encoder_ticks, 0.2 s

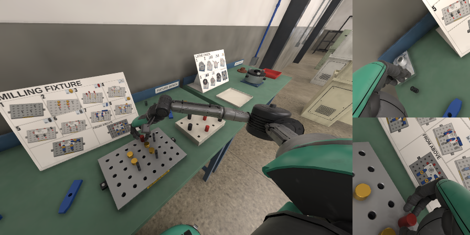R joints 68 48 -73 108 64 -54 14, 500 -71 49, 0 3 -100, 71 71 2, 23, tips 15 28 124, 24 66 125, 5 67 124, -10 41 58, -22 41 52. L joints 119 111 -102 130 72 -71 31, 385 424 178, 1 -1 -100, -98 -17 -1, 96, tips 15 12 123, 21 -106 124, 4 -106 125, -13 -107 122, -28 -104 102. Torso joints 273. Base. Head -26 35. Camera 120 -39 476, 67 -36 -65, -44 -90 4
2827,2596,1212,3274,2776,1433,2213,23,15,28,124,24,66,125,5,67,124,-10,41,58,-22,41,52,3404,3314,890,3531,2867,1243,2404,96,15,12,123,21,-106,124,4,-106,125,-13,-107,122,-28,-104,102,273,0,0,2048,1747,2451

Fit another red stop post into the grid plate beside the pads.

2837,2597,1219,3281,2786,1419,2214,27,15,26,125,24,68,125,6,68,125,-10,40,64,-21,40,57,3404,3314,890,3532,2867,1243,2404,96,15,12,123,21,-106,124,4,-106,125,-13,-107,122,-28,-104,102,273,0,0,2048,1747,2451
